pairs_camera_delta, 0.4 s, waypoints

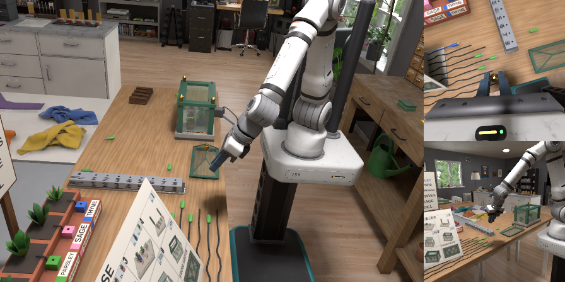R 8 71 992, -55 67 49, 21 -46 86, 17. Base. Camera 733, 8 -86 -50

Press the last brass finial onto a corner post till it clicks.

position x=-2 y=-104 z=+114 rotation rx=-1.3 ry=+20.5 rz=+11.9 grip=-9 | base forward=+0 left=+0 turn_left=+0.0
